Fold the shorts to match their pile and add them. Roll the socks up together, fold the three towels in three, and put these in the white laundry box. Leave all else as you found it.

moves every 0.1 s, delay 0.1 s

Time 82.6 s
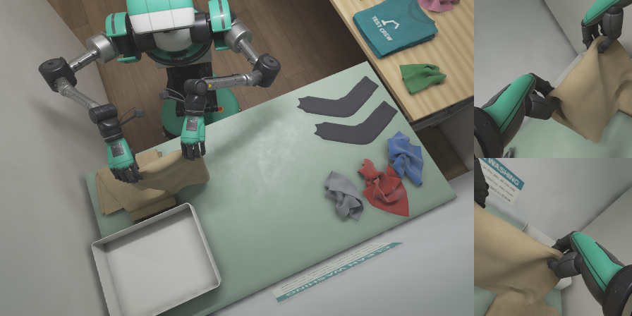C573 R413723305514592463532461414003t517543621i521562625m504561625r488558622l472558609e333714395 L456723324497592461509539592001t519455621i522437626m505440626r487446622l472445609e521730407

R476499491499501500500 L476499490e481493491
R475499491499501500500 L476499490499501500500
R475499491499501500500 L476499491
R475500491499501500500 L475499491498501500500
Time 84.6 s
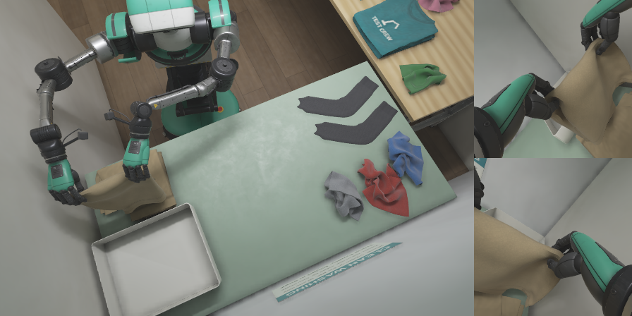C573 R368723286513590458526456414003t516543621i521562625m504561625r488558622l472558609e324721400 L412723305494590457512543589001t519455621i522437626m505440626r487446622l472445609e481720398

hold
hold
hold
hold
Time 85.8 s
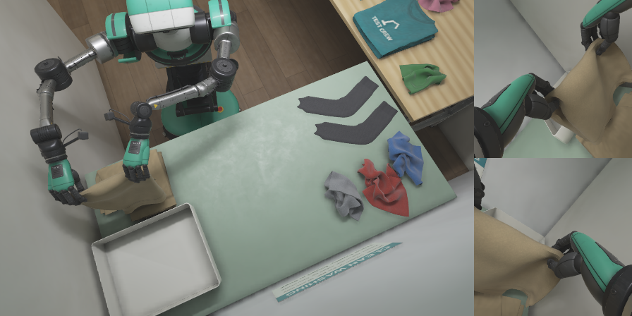C573 R368723286513590458526456414003t516543621i521562625m504561625r488558622l472558609e324721400 L412723305494590457512543589001t519455621i522437626m505440626r487446622l472445609e481720398

R503496493500502500500 L503497493e496494501
R506495487500504500500 L505495486500501500500e495490504
R507495485500506500500 L507495484e492489503
R506495486500506500500 L507496485500501500500e492491503
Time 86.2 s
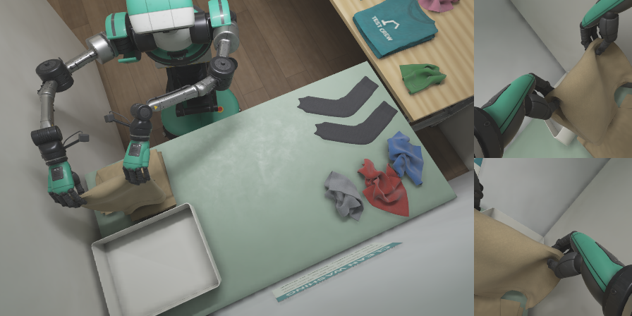C573 R369722284512590458523456413003t516543621i521562625m504561625r488558622l472558609e327720398 L413722302494590457513543589001t519455621i522437626m505440626r487446622l472445609e479718398

R505496489499506500500 L505496488e492495503
R504497491499506500500 L504496491499501500500e493501500
R503498494499506500500m500490496 L503498494
R502499497500505501500 L502500497500501500500
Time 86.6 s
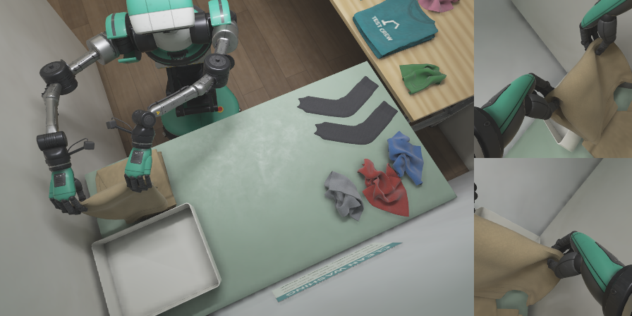C573 R372721278508590457516456412003t516543621i521562625m504561625r488558622l472558609e332718395 L415721296493590457514543589001t519455621i522437626m505440626r487446622l472445609e476716399

R501504500500503501500t503525487 L501504500500501500500
R499509503500502500500 L499509503
R497517505 L499517505
R498523506l501499500 L498522506
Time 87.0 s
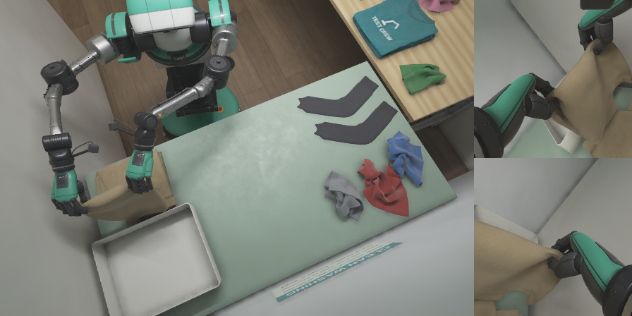C573 R372723278506590457512456411003t516543621i521562625m504561625r488558622l472558609e332718394 L415723296493590457515543589001t519455621i522437626m505440626r487446622l472445609e477718399

R497526507 L498524507
R497524508i499480493 L497524508t500477488
R497522508499499500500 L497522508499500500500
R497519508499498500500i498480492 L497519508e512506500
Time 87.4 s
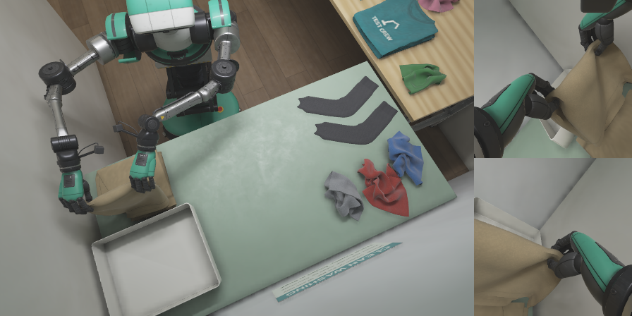C573 R371732280506590457512456411003t516543621i521562625m504561625r488558622l473557609e327722397 L415732298493590457515544589001t519455621i522437626m505440626r487446622l472445609e482723397

R497518509499498500500t503526487r500496499e488505510 L497518509499500501500e511506499
R496517510498498499500i498480492 L497517510498500501500
R496516510498498499500m501490496 L497517510
R496517510499498500500t504527486 L496515510498500500500
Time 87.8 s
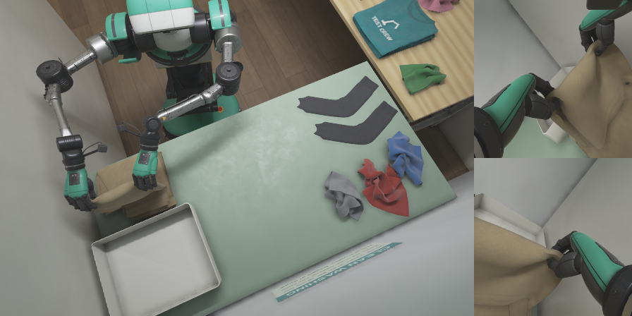C573 R369741284507589455514454412003t515543622i520562626m503561625r487558622l473557609e322725401 L413741301492589455515546588001t519455621i522437626m505440626r487446622l472445609e487726397

R496516511499498500500i500479492l500499500 L496516511
R495516511498498500500 L496516511499500500500
R495516511498498499500m501489495 L496515511499500500500
R496516512499498499500 L495515512499500500500
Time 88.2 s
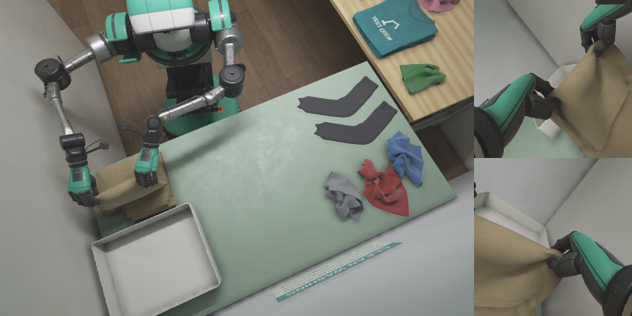C573 R367748288509588453516452414003t517543622i522562626m504561626r487558622l473556609e317729405 L411748305492588453515547587001t519455621i522437626m505440626r487446622l472445609e490729397

R495515512499498500500 L495515513499500500500
R495515513499498500500 L495515513499500501500e504505500
R495515513 L495515513499500501500
R495514514499498499500 L494514514499500500500
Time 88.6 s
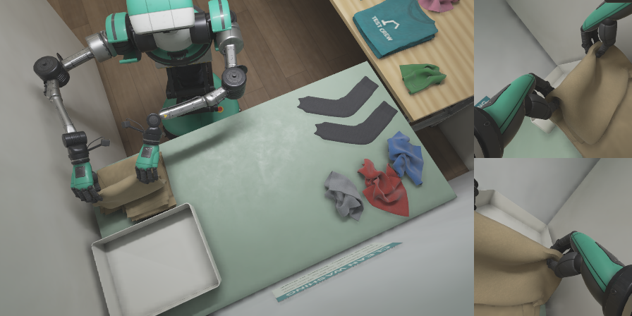C573 R366754292510587452518450415003t517543622i523562626m505561626r487557622l473556609e313732410 L409754309492587452514549586001t519455621i522437626m505440626r487446622l472445609e492733397

R494514514 L494515514499500500500
R494514514499498500500 L494514514499500500500
R494514514499498500500 L495513514499500500500
R495513514 L495513514499500500500t500477488
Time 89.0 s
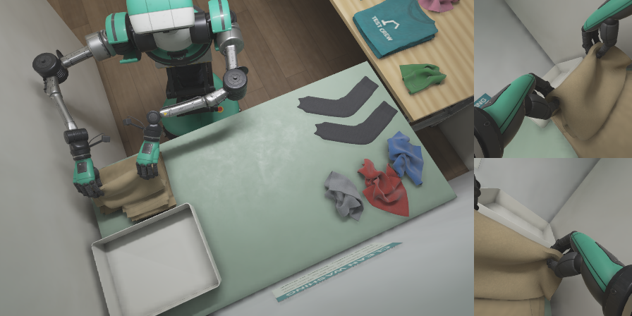C573 R363761298512586451520449416003t517543622i523562626m505561626r487557622l473556609e309734416 L407761315492586450514550585001t519454621i522437626m505440626r487446622l472445609e493736397

R495512514499499499500 L494513514499500500500
R495512513499498500500 L494512513499500500500e500504500
R494512512499498500500 L494511513e500503500
R495512512499499500500 L495511513499500501500e500505500
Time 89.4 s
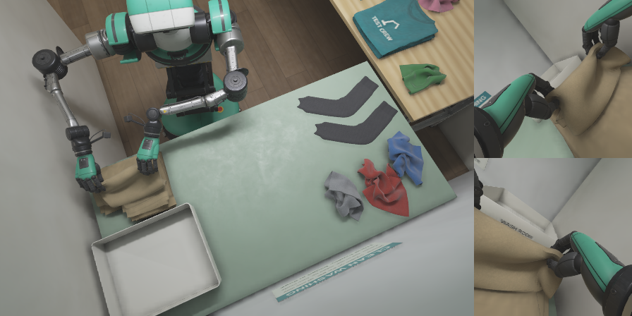C573 R361766303513585449522448418003t517543622i523562626m505561626r487557622l473556609e306736422 L405766321492586449514552584001t519454621i522437626m505440626r487446622l472445609e493738397

R495512513499500499500 L495512512498500500500e500507500
R495511513499499499500 L495512512e499506500
R495512512 L495511512499500500500
R495510512499499500500 L495510512
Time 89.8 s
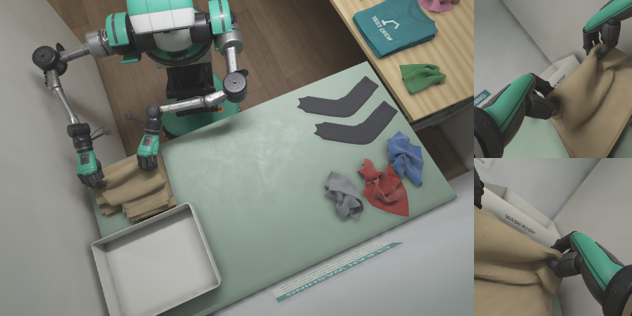C573 R359771308515584448522446419003t517543622i523562626m505561626r487557622l473556609e304738427 L402771326492585447514553583001t519454621i522437626m505440626r487446622l472445609e493741396

R496510512 L495510512499500501500
R495510512499499499500 L495510513
R495510512499499499500 L495510512499500500500
R495510511 L495510512499500500500
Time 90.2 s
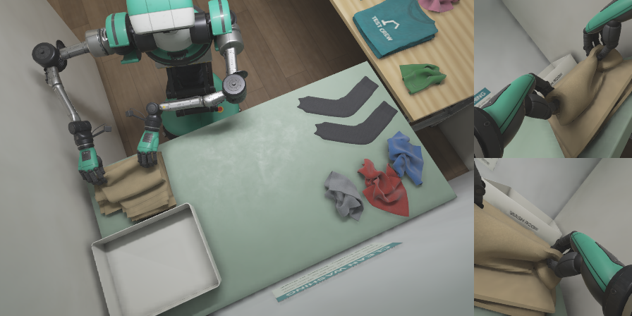C573 R357776313516584448523445420003t517543622i523562626m505561626r487557622l473556609e302738432 L400776330491584446514555583001t519454621i522437626m505440626r487446622l472445609e492743397

R495510511499500500500 L496510512499500500500
R496508511498500500500 L496508511499500500500
R497505507 L497504507499500500500
R499502503
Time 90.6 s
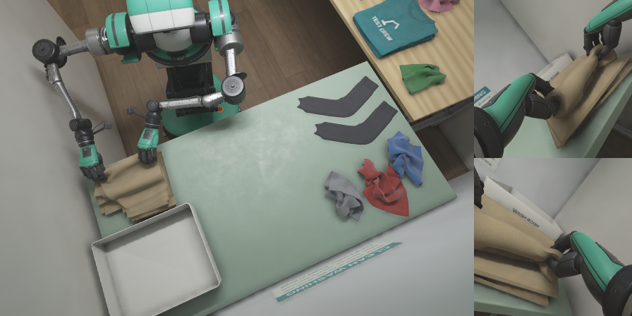C573 R355779317516583446523444421003t517543622i523562626m505561626r487557622l473556609e301739437 L398780335491583445514556582001t519454621i522437626m505440626r487446622l472445609e491746397

hold
hold
R503493494 L504493493e503493500
R507486487 L507486487500501500500e507489500
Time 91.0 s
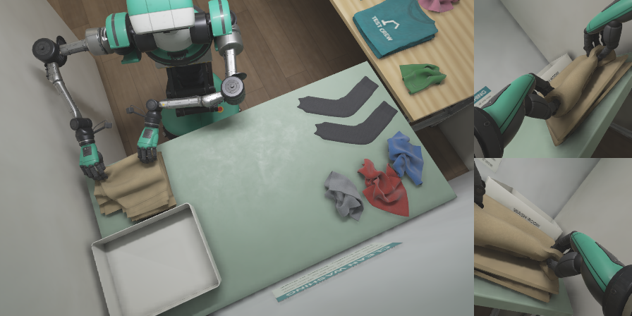C573 R354780318516582446524443421003t517543622i523562626m505561626r487557622l473556609e301739437 L398780336491583444514556582001t519454621i522437626m505440626r487446622l472445609e491746397

R510481483500501500500 L510480483e508488500
R510480483 L510480484e508490500
R509477484500501500500 L509478483e508489501
R508477485500501500500 L508478484499501500500e506489501
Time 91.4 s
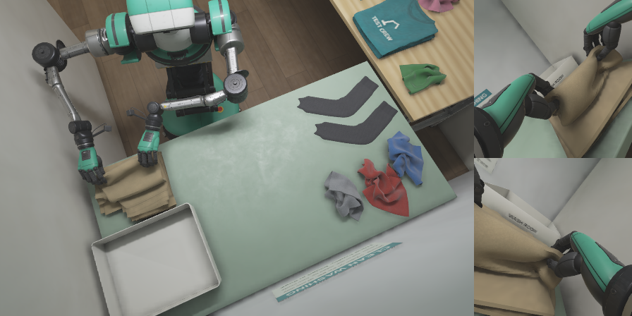C573 R358774312516582446523443421003t517543622i523562626m505561626r487557622l473556609e302738431 L401773330491583445514556582001t519454621i522437626m505440626r487446622l472445609e493742397

R507477484 L508477484
R508477484499501500500 L508477484
R507475484499502501500 L507476484
R507474483500503501500 L508474484
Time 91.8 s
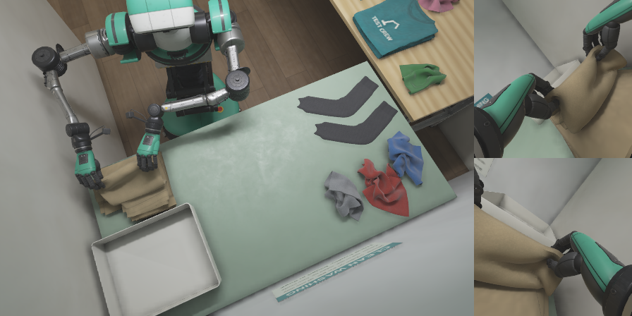C573 R361763305515582445521443420003t517543622i523562626m505561626r487557622l473556609e305737425 L405763322490582444515557581001t519454621i522437626m505440626r487446622l472445609e495738397

R508472483500503500500 L508472484e501485500
R508471483499503500500e510490481 L508471483
R507470483499503500500 L507470483
R507468484499503500500 L507468483
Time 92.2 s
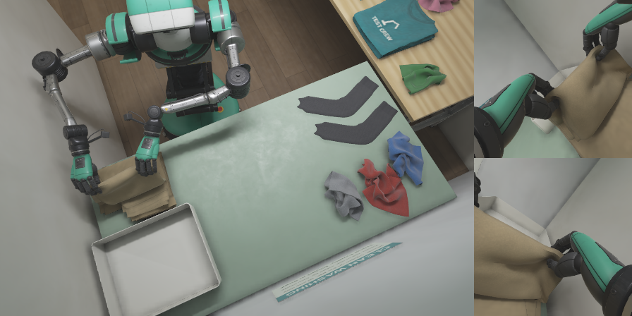C573 R364752297513582445518443420003t517543622i523562626m505561626r487557622l473556609e308734417 L408752315490583444515556581001t519454621i522437626m505440626r487446622l472445609e495732397

R507469485500503500500 L507469485500501500500
R507468485500503500500 L507469485
R506468486500503500500 L506469487
R505468489499503500500 L505469489
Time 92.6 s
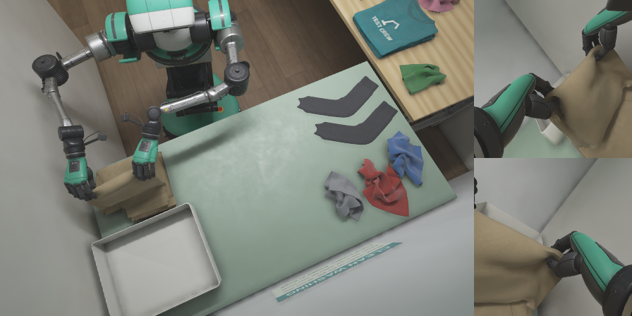C573 R367739291511583445515444419003t517543622i523562626m505561626r487557622l473556609e313730410 L411740308490583445516556581001t519454621i522437626m505440626r487446622l472445609e494727398

R504467491496503500500 L505467491496501501500e499486502
R503466493493503500500 L505466493493502502500
R503464495491503499500e504491497 L504463495492502502500
R503461496490503499500 L504461495491502502500
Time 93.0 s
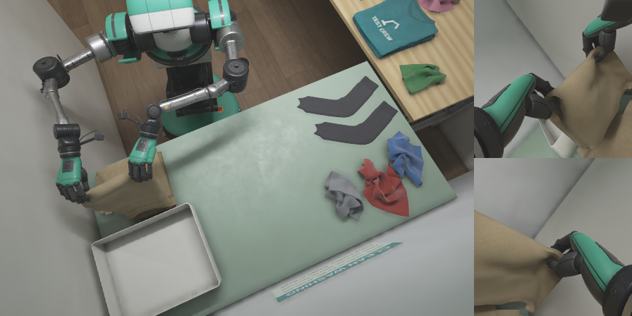C573 R369726287509579440512439422003t517543622i523562626m505561626r487557622l473556609e317726406 L413726305487579440516561578001t519454621i522436626m505440626r487446622l472445609e493722398

R503461496491503499500 L503462496491503502500
R502463496491503499500 L504464496491503503500
R502467496491503499500 L504467496492503503500
R503472495491503500500 L504472496492502502500e502493502
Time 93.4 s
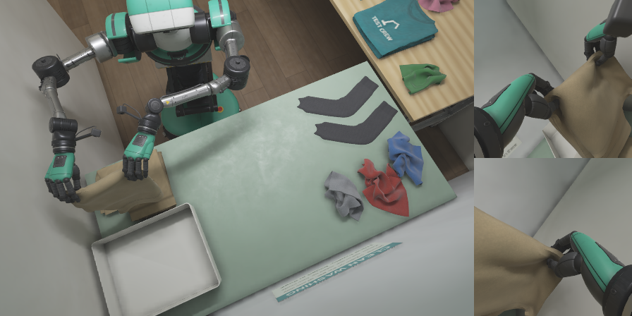C573 R370711285508571430507429429003t517543622i523562626m505561626r487557622l473556609e320723404 L414711302482571432517570569001t520454621i522436626m505440626r487446622l472445609e494719399

R503479494491503500500 L503479495491502502500e504497502
R503487493492503499500 L504486493492503502500
R504494491495502499500 L505493491495502502500
R506498489 L506497489
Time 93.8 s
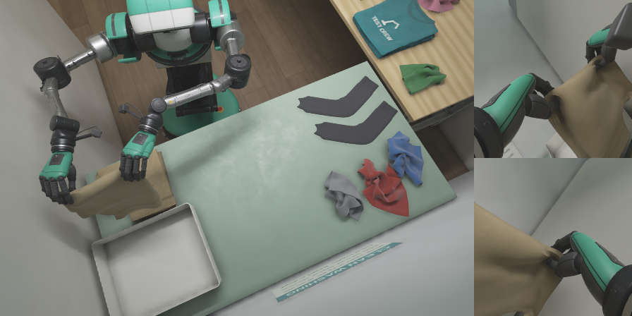C573 R371703282506563423504423437003t517543622i523562626m505561626r487557622l473556609e322722402 L415703300479564426518577561001t520454621i522436626m505440626r487446622l472445609e495718400

R506498486 L506499487
R507498484 L506499485
R507499482 L508499482
R508499481 L509499480
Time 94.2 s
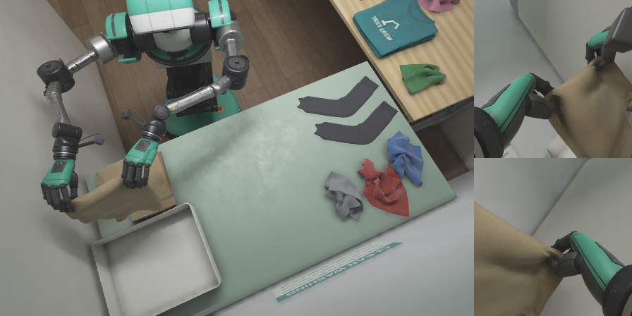C573 R374703276505562422504422438003t517543622i523562626m505561626r487557622l473556609e327721398 L417703294478563425517578560001t520454621i522436626m505440626r487446622l472445609e493719399

R509499479499501500500 L510500479
R510499477 L510500478
R511499476 L510500476e481496500
R510498477 L510499476e477493501
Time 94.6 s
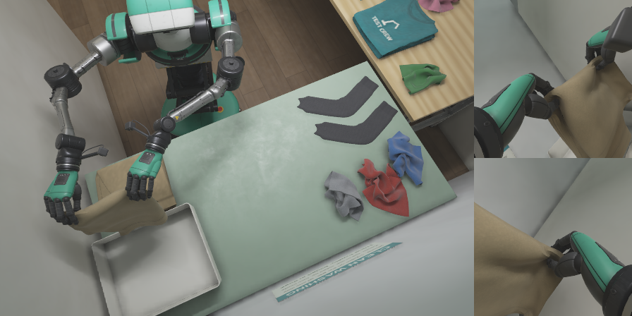C573 R378703266505562422503422438003t517543622i523562626m505561626r487557622l473556609e335720392 L422703284478563425517578560001t520454621i522436626m505440626r487446622l472445609e488719398

R506498486 L507498485
R502498495
R500498501499500500500
hold
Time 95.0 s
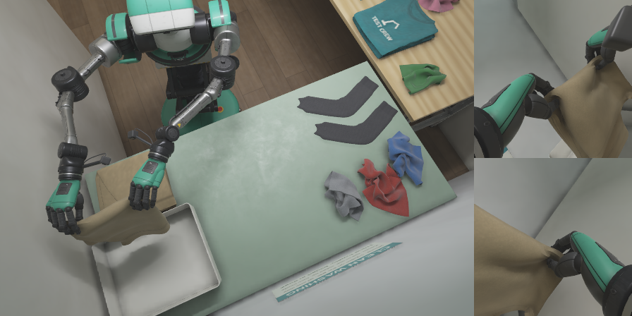C573 R380703261505562422503422438003t517543622i523562626m505561626r487557622l473556609e343719388 L424703279478562425517578560001t520454621i522436626m505440626r487446622l472445609e482717398

hold
R500499500
L501499501
L501498501
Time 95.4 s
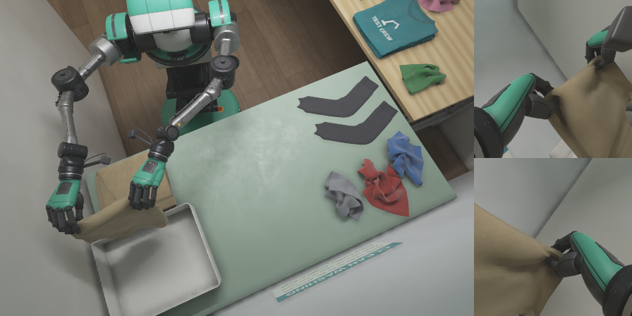C573 R380703261505562422504421438003t517543622i523562626m505561626r487557622l473556609e343719388 L424703279478562425517578560001t520454621i522436626m505440626r487446622l472445609e482717399

hold
hold
hold
hold
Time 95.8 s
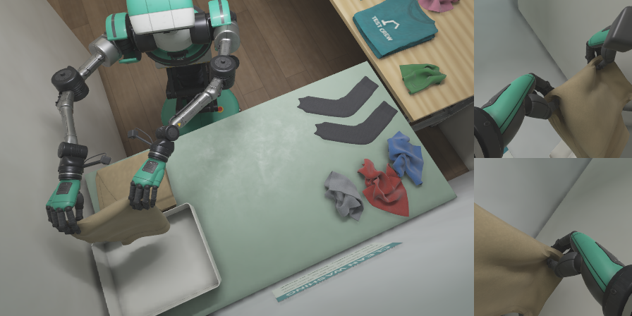C573 R380703261505562422504421438003t517543622i523562626m505561626r487557622l473556609e343719388 L424703279478562425517578560001t520454621i522436626m505440626r487446622l472445609e482717399

hold
hold
hold
hold
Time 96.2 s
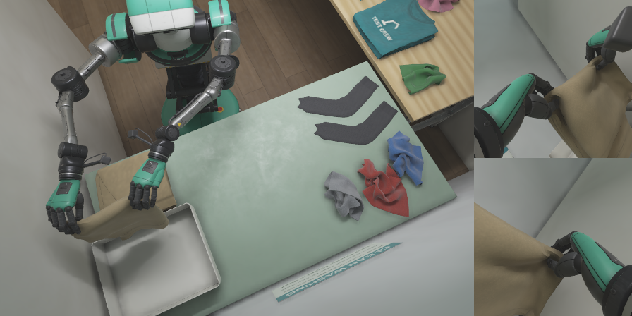C573 R380703261505562422504421438003t517543622i523562626m505561626r487557622l473556609e343719388 L424703279478562425517578560001t520454621i522436626m505440626r487446622l472445609e482717399

hold
hold
hold
hold
